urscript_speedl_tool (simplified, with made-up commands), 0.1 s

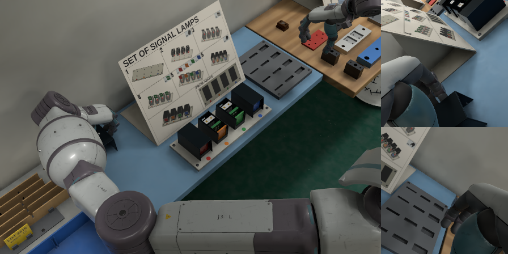R 416 1012 1165, 0 100 0, -70 0 72, 62, tips 22 17 153, 30 99 154, 6 99 155. L -280 1114 853, -11 99 12, -73 1 -68, 52, tips 21 -22 153, 30 -94 154, 6 -94 154. Base. Camera 1173, 0 78 62, 100 0 0

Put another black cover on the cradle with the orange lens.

right: speedl(in_tool([0.000, 0.000, 0.000, 0.00, 0.00, 0.00]), a=5)
right: rq_move(123)
right: set_thumb([0.000, 0.000, 0.000])
right: set_index([0.000, 0.000, 0.000])
right: set_middle([0.000, 0.000, 0.000])
left: speedl(in_tool([-0.005, 0.002, -0.024, 0.00, 0.00, 0.00]), a=5)
left: rq_move(182)
left: set_thumb([0.000, -0.052, -0.012])
left: set_index([-0.003, 0.031, -0.012])
left: set_middle([-0.002, 0.017, -0.013])
set_base([0.000, 0.000, 0.00])
